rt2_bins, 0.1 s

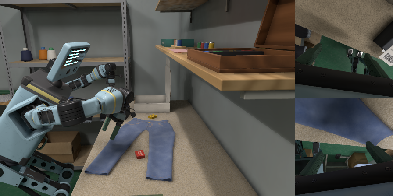R 441 -331 100, -47 -14 -87, 30 -96 0, 110. L 504 352 137, 0 0 -100, 0 -100 0, 110. Base. Camera 422 -1350 561, 21 94 -27, 98 -22 -1

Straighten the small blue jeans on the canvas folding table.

0 128 128 128 128 128 128 0 128 128 128 128 128 128 0 130 126 127
